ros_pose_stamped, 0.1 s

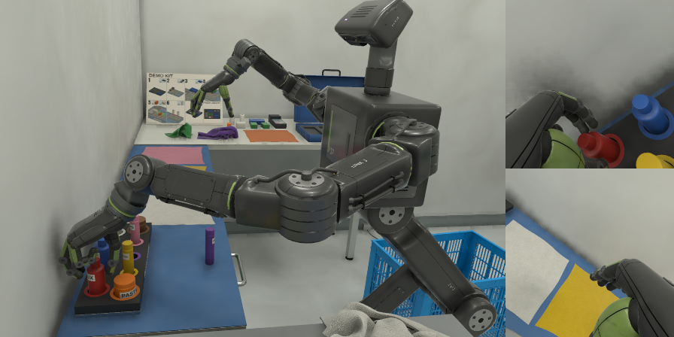R 383 -379 1059, 0 0 -100, 100 0 0, 96, tips 15 -12 123, 21 106 124, 4 106 125, -13 107 122, -28 104 102. L 653 209 873, 1 0 -100, -100 0 -1, 39, tips 15 -20 125, 24 -74 125, 7 -74 126, -10 -40 66, -22 -39 59. Base. Camera 491 934 1321, -17 -93 -32, -98 17 5
right_pose: {position: {x: 0.3835, y: -0.3787, z: 1.0591}, orientation: {x: -0.707, y: -0.707, z: 0.000, w: 0.001}}
right_gripper: {position: 0.0960}
right_thumb: {thumb_x: 0.0150, thumb_y: -0.0120, thumb_z: 0.1231}
right_index: {index_x: 0.0211, index_y: 0.1056, index_z: 0.1242}
right_middle: {middle_x: 0.0039, middle_y: 0.1063, middle_z: 0.1253}
right_ring: {ring_x: -0.0125, ring_y: 0.1067, ring_z: 0.1216}
right_little: {little_x: -0.0282, little_y: 0.1044, little_z: 0.1022}
left_pose: {position: {x: 0.6527, y: 0.2087, z: 0.8730}, orientation: {x: -0.707, y: 0.707, z: -0.001, w: 0.004}}
left_gripper: {position: 0.0387}
left_thumb: {thumb_x: 0.0152, thumb_y: -0.0200, thumb_z: 0.1248}
left_index: {index_x: 0.0241, index_y: -0.0737, index_z: 0.1254}
left_middle: {middle_x: 0.0065, middle_y: -0.0736, middle_z: 0.1259}
left_ring: {ring_x: -0.0098, ring_y: -0.0404, ring_z: 0.0659}
left_little: {little_x: -0.0215, little_y: -0.0395, little_z: 0.0591}
base: {forward: 0.0000, left: 0.0000, turn_left: 0.000}

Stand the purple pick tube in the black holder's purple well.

left_pose: {position: {x: 0.6526, y: 0.2088, z: 0.8859}, orientation: {x: -0.707, y: 0.707, z: -0.001, w: 0.004}}
left_thumb: {thumb_x: 0.0150, thumb_y: -0.0202, thumb_z: 0.1248}
left_index: {index_x: 0.0242, index_y: -0.0743, index_z: 0.1255}
left_middle: {middle_x: 0.0066, middle_y: -0.0735, middle_z: 0.1259}
left_ring: {ring_x: -0.0099, ring_y: -0.0400, ring_z: 0.0657}
left_little: {little_x: -0.0208, little_y: -0.0391, little_z: 0.0591}
base: {forward: -0.0002, left: 0.0000, turn_left: 0.000}
